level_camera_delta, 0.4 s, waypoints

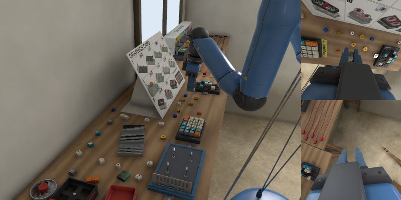R 599 372 1317, -10 82 56, 98 0 18, 28. L 174 464 1000, -5 99 9, 33 -7 94, 17. Base. Camera 564, 0 47 88, 100 0 0

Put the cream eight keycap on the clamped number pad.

R500500500 L569502629492501494495 B500500500
